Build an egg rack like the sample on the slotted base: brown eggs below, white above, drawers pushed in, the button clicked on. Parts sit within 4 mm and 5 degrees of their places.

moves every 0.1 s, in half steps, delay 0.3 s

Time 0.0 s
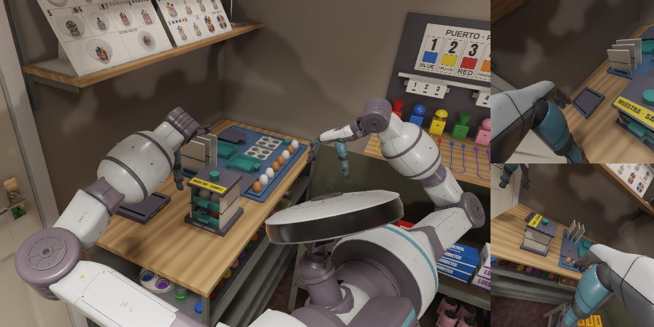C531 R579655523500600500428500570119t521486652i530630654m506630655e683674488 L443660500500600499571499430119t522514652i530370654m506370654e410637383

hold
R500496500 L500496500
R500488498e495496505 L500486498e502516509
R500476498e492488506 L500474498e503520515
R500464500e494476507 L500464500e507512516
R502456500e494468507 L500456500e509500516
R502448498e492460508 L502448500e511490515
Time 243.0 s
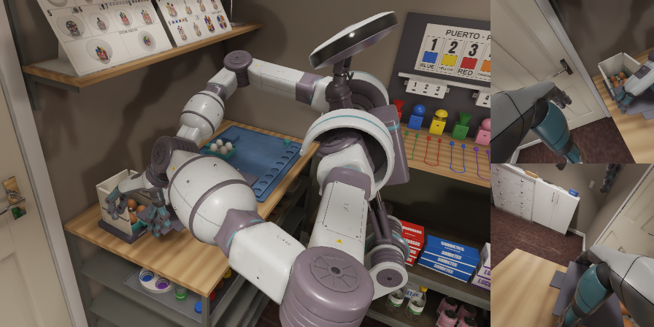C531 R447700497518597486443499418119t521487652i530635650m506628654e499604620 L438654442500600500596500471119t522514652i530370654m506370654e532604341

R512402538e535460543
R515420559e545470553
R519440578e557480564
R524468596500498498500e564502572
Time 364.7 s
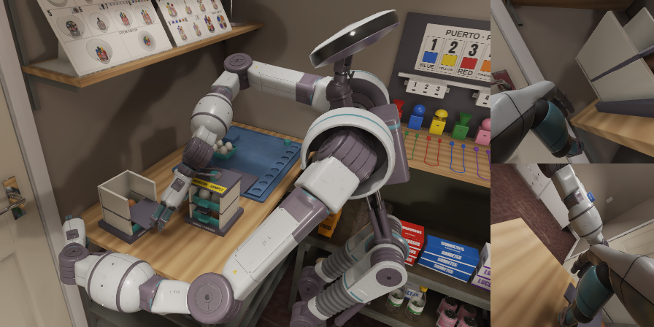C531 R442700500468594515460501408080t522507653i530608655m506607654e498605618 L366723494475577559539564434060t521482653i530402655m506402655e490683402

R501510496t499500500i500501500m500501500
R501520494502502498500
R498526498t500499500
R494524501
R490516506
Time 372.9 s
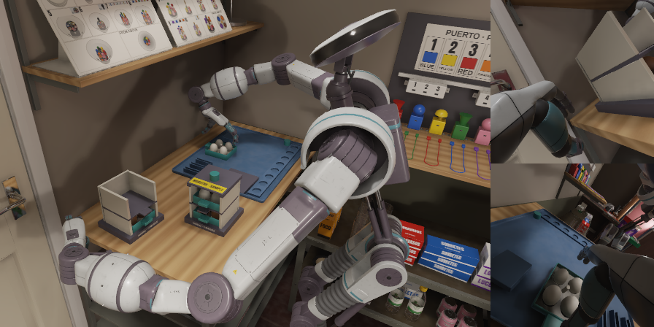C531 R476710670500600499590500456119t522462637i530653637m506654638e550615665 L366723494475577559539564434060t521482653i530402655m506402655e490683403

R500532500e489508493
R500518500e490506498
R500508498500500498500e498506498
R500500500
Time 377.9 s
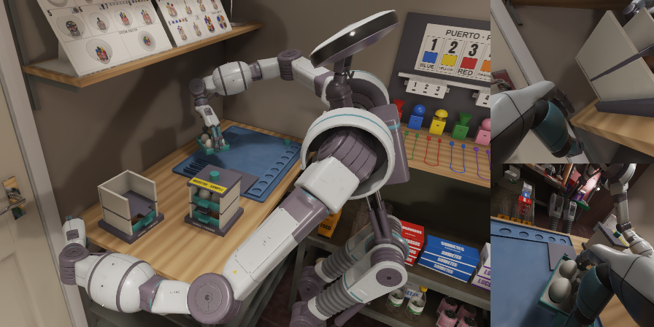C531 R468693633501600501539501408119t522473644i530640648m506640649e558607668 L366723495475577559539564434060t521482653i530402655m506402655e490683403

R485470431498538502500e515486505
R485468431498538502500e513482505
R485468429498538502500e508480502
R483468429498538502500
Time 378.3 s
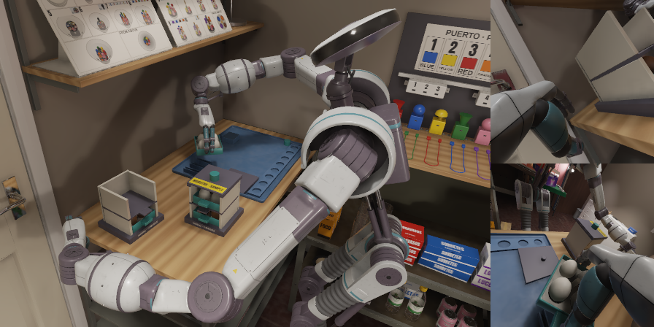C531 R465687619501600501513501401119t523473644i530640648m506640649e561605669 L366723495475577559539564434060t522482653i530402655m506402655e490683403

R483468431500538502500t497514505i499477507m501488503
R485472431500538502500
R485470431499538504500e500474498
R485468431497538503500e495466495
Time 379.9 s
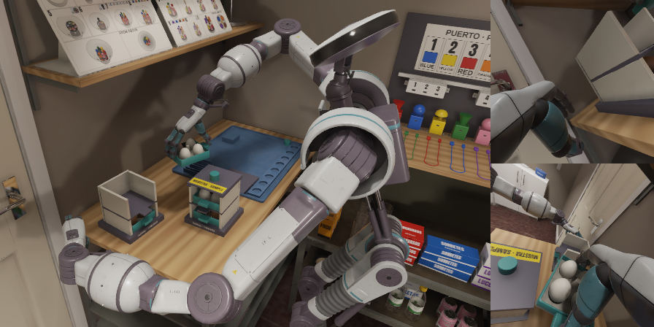C531 R452668559502600500415502447119t522472644i530639648m506639650e543573655 L366723494475577559539564434060t521482653i530402655m506402655e490683402

R483498429502538502500e429494443
R483498429502538502500e428496439
R485500429502538500500t497513504i499476506e427492432
R483498429502538500500e427490424
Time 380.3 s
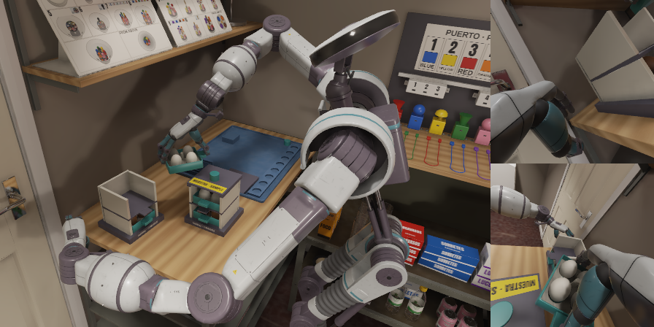C531 R449668547503600500405503469119t523472644i530640648m506639650e529571645 L366723495475577559539564434060t521482653i530402655m506402655e490683403

R483498429502536502500e429490416
R483500429502536502500e432492413
R485500429502538500500e433496407
R487504431502538500500e437498406
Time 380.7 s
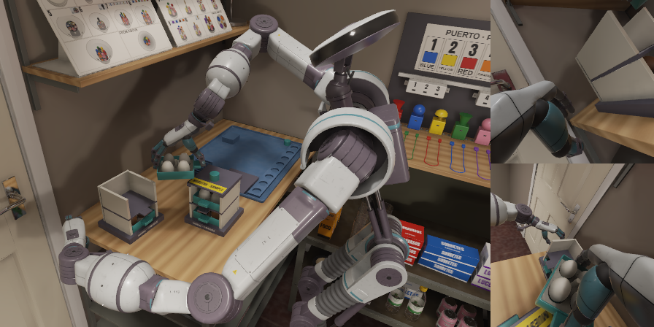C531 R446668532503600500400503496119t523472644i530639648m506639650e514570629 L366723495475577559539564434060t521482653i530402655m506402655e490683403

R483502431502538500500t496513504i500477507e442498403
R485510429502538500500e443504397
R487522429502536500500e445518397
R487540438502532502500e451530409
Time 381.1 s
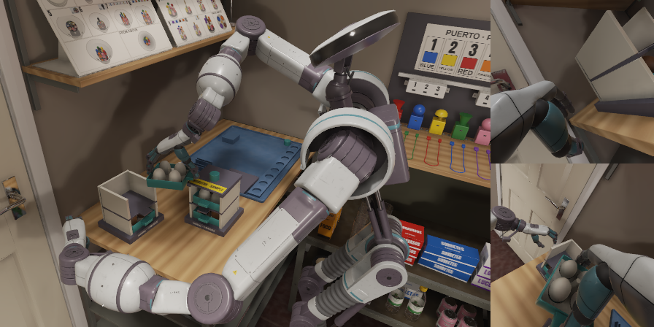C531 R443669518502600499403502524119t523472644i530639648m506639650e501569610 L366723494475577559539564434060t521482653i530402655m506402655e489683402

R489562448502526500500e455544416
R493582466502518500500e462554432
R496590481502512502500e470560452
R493576494500506502500e481550475
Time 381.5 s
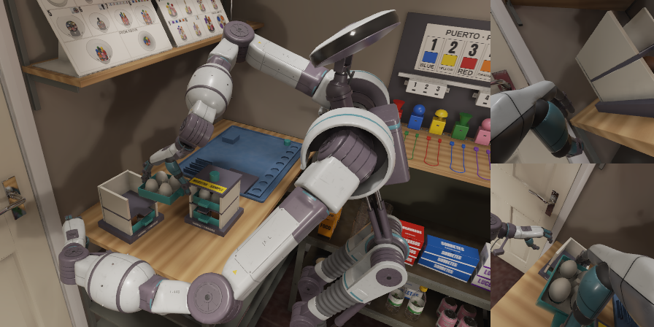C531 R440677503502600500413502549119t522472644i531639648m507639650e491575591 L366723494475577559539564434060t521482653i530402655m506402655e490683402

R489558502500502502500e489536487
R483536511e494528499
R483522513500500500500t497512504i499476507e497534514
R488510509e499526514
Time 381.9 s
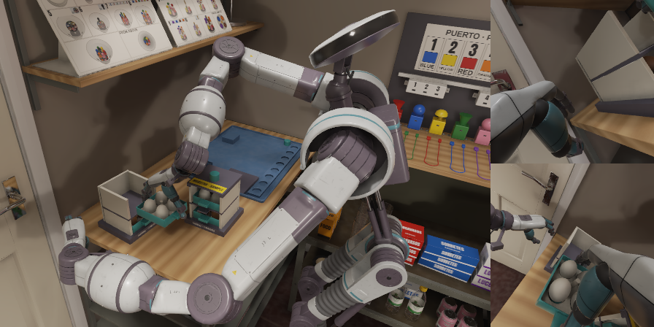C531 R438693500502600500416502555119t522472644i531639648m507639650e486586584 L366723494475577559539564434060t521482653i530402655m506402655e489683402

hold
R500496500500500502500
hold
hold
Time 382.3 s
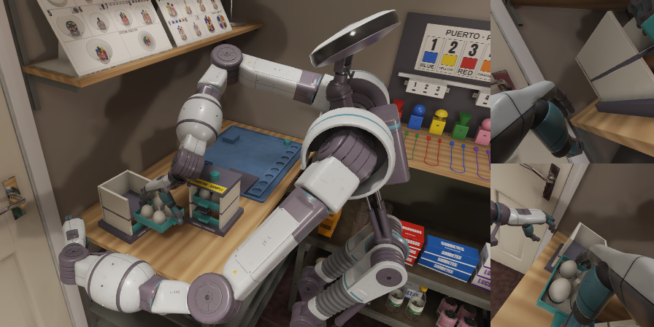C531 R435697502502600500416502555119t522472644i531639649m507639650e486591586 L366723495475577559539564434060t521482653i530402655m506402655e490683402

R494496507499500504500
R487494513497502505500t499512504
R480494518497502505500
R478496517
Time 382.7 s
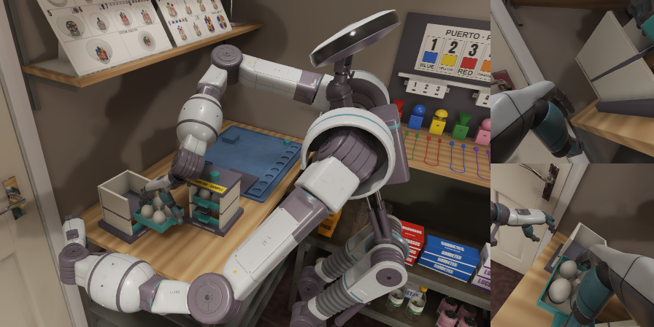C531 R435697502501600500416501555119t522472644i531639649m507639650e486590587 L366723494475577559539564434060t521482653i530402655m506402655e490683402

R471498520
R462498522e503498507
R457500527e503498507
R455498529e504500511
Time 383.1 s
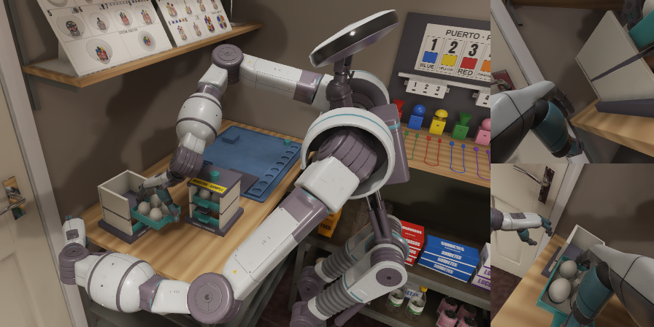C531 R431696506498600498417500555119t522471644i531639649m507639650e487591590 L366723495475577559539564434060t521482653i530402655m506402655e490683402

R454500531e503506513
R454498531i498476506e503506513
R457500527e502504509
R464502523
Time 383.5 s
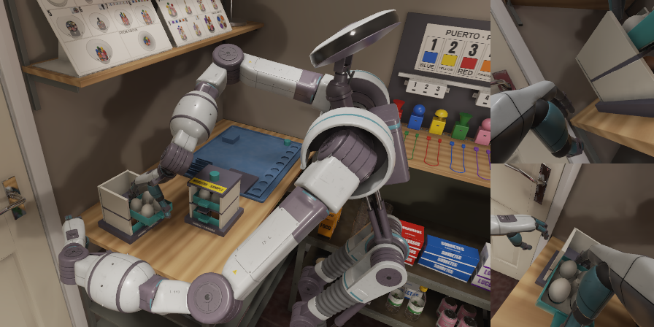C531 R422696511499600498417500555119t522471644i531639649m507639650e487591592 L366723494475577559539564434060t521482653i530402655m506402655e490683403

R474504517e500516508
R483508511e500526510
R493506505
R498502502
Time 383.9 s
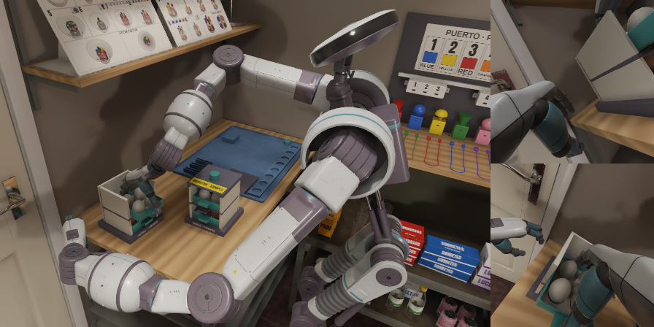C531 R413697516499600498417500555119t523471644i530638649m506638650e488594594 L366723494475577559539564434060t522482653i530402655m506402655e490683403

hold
hold
hold
R500502500t503510504i499482505m500493501
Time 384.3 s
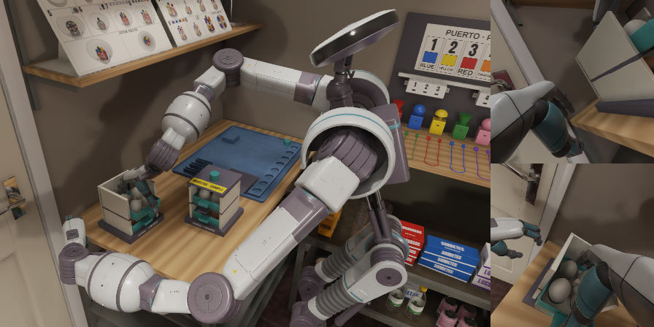C531 R412698517498600498417499555119t523471644i530638649m506638650e488596595 L366723494475577559539564434060t521482653i530402655m506402655e490683403

Rt498503501i500494502m500497500
Rt499500500i500501500m500501500
R500502500500500498500t498499499m500501500
Rt497499499i500499500
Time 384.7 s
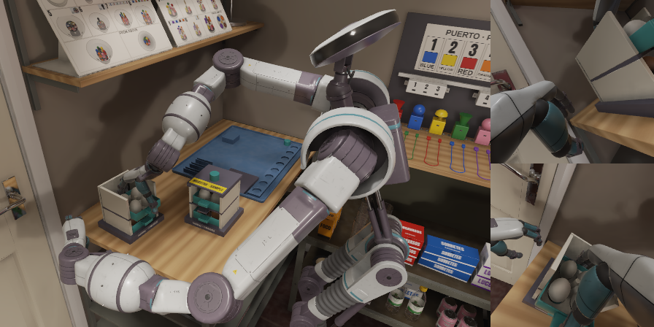C531 R412698517498600499417499555119t525471644i530639648m506639650e488596594 L366723494475577559539564434060t521482653i530402655m506402655e490683403

Rt497499499i500499500m500500499
Rt499498498i500502498m500502498
Rt502494495i500508493m500506494
Rt500495495i500509492m500508493
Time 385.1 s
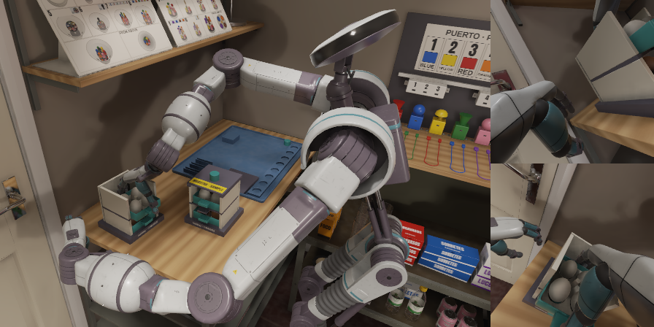C531 R412698517499600499417499555119t522469643i530641647m506641649e488596594 L366723494475577559539564434060t521482653i530402655m506402655e490683403

Rt499499499i500505496m500506496
R500494500t498502501i500501500
R500474500
R503452497t499502501i500499501
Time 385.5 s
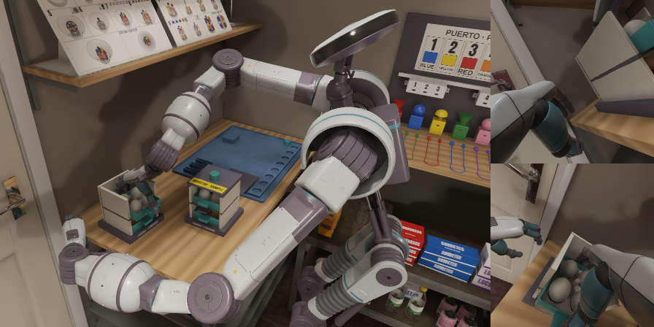C531 R412699517499600499417500555119t523464638i530649640m506648642e488596594 L366723494475577559539564434060t521482653i530402655m506402655e490683403

R525444481t500502501e506464501
R552452462500498500500e504462493
R574472447500498498500e498474481
R584490439e494488474
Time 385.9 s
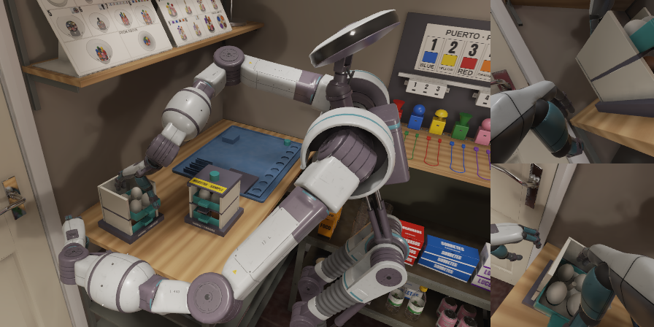C531 R414691516499600499417500555119t521467640i530648642m506649643e488591595 L366723495475577559539564434060t521482653i530402655m506402655e490683403

R586502435502498498500e490496465
R586504435502498498500e489494459
R586506435e488496454
R584508437501498496500e488500454
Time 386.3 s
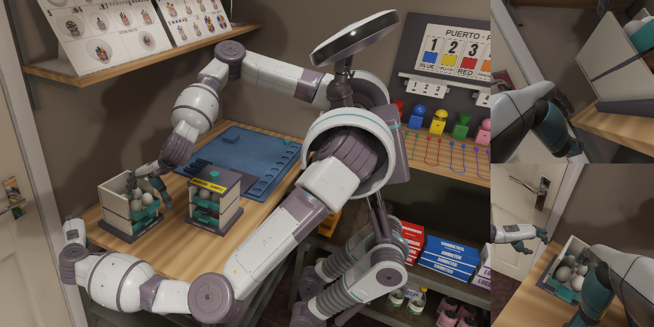C531 R430687504498600499416499554119t521468641i530648642m506649643e488588591 L366723494475577559539564434060t521482653i530402655m506402655e490683403

R574526445e485528458
R554544459e484566478
R529556480500498498500e488576491
R505554497e493572503
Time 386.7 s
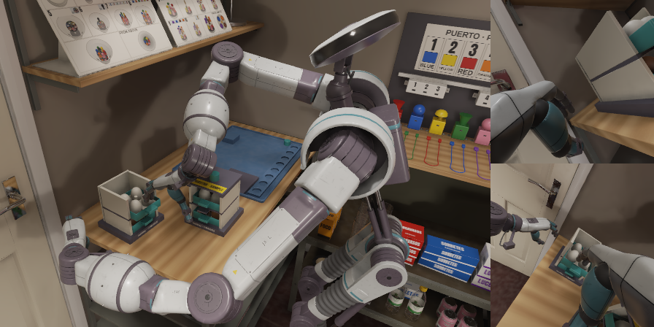C531 R447689492499600500415499553119t521468641i530648642m506649643e485589582 L366723494475577559539564434060t521482653i530402655m506402655e490683403

R490532506e499554512
R486516509e502540519
R481504512e503518515
R480502514
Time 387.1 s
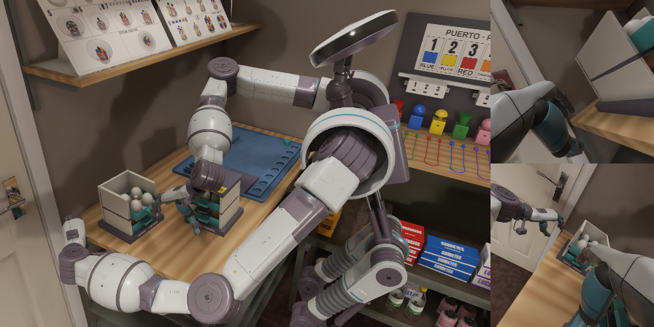C531 R450699490500600500415500553119t521468641i530648642m506649643e483603582 L366723495475577559539564434060t521482653i530402655m506402655e490683403

R478500514
R476500515
R478502516
R478500514
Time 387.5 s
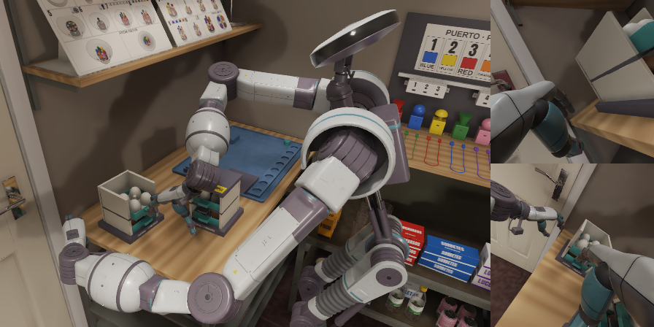C531 R445699492500600500415500553119t521468641i530648642m506648643e484605585 L366723494475577559539564434060t521482653i530402655m506402655e490683402

R483500511
R488500508
R493500505
Rm500501499
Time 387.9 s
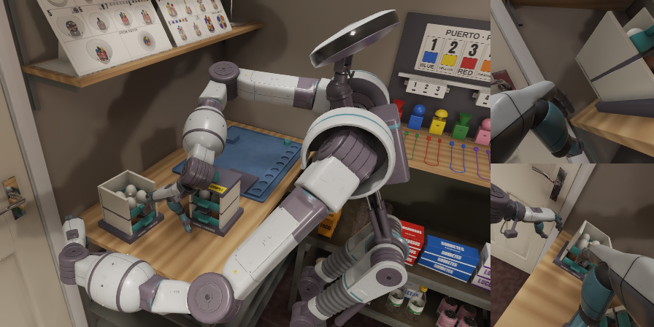C531 R442699495500600500415500553119t521468641i530648642m506648643e484606587 L366723494475577559539564434060t521482653i530402655m506402655e490683403

hold
hold
R510496492 L517482487497496497500
R520494486e498492491 L534464475494490492500
R524492485 L554442459490484490500
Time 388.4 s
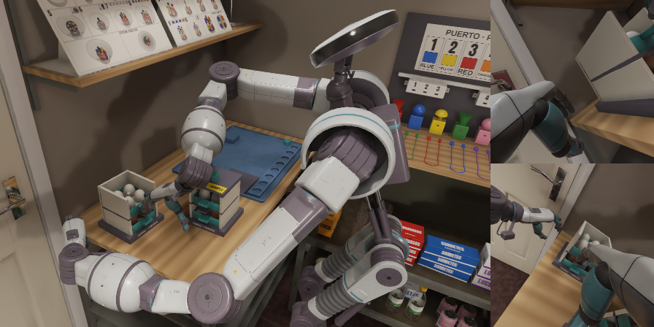C531 R441699495500600500415500553119t521468641i530648642m506648642e485606587 L366723494475577559539564434060t521482653i530402655m506402655e490683403

R519494488 L567434456488482489500
R512496494m500500501 L569432456487482487500e522374378
L564438461489484487500e513362396
L558444462491484488500e512370419
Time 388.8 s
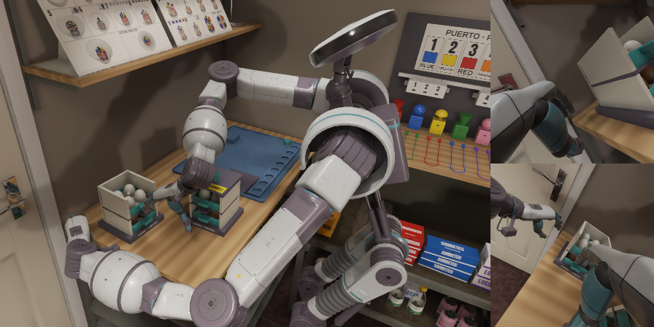C531 R444698493500600500415500553119t521468641i530648642m506649642e484605585 L374715488474581552549558434060t521482653i530402655m506402655e495670382

Rm500499500 L555450465491486488500e520396437
L553448465491486488500e531432452
L560442462489484487500e544450452
L567436456487482485500
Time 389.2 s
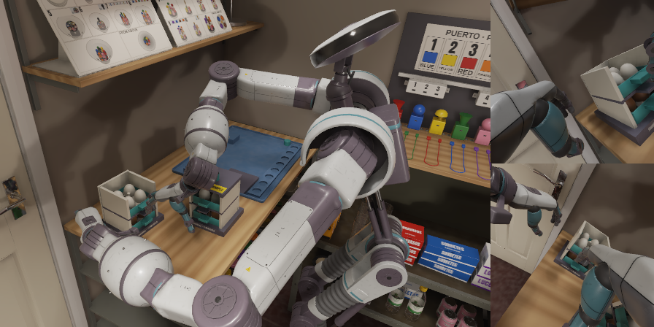C531 R445698493500600500415500553119t521468641i530648642m506649643e484605585 L387703479475588542561547437060t521482653i530402655m506402655e499644364

L570434452485480484500
L568428454487480485500
L570430454487480485500
L570432452485480484500
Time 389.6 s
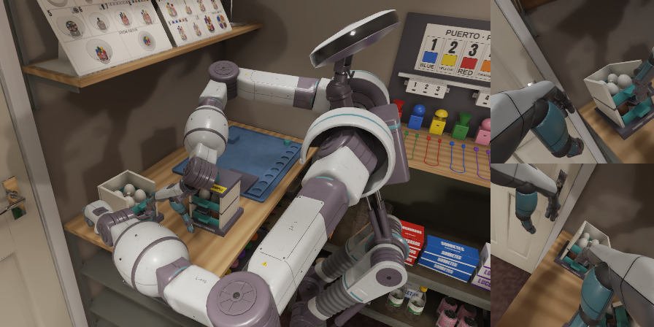C531 R445698493500600500415500553119t521468641i530648642m506648643e484605585 L400691470479593531573536441060t521482653i530402655m506402655e509632354

L571432450486480482500
L570430452486480482500
L570432452486480482500
L570434452485480484500
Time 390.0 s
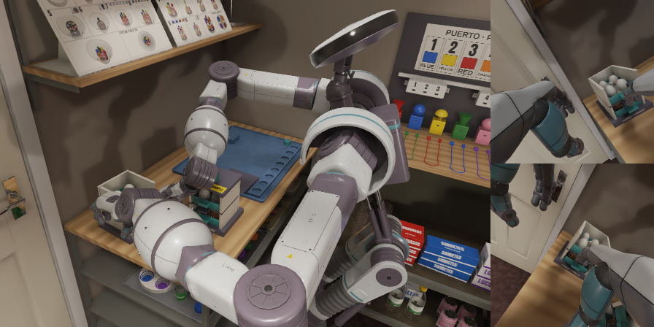C531 R445698493500600500415500553119t521468641i530648642m506648643e484605585 L415677459484597518584523450060t521482653i530402655m506402655e519618346

L565438455485480484500
L558444462487482485500
L543458471491488488500
L530470478494492490500
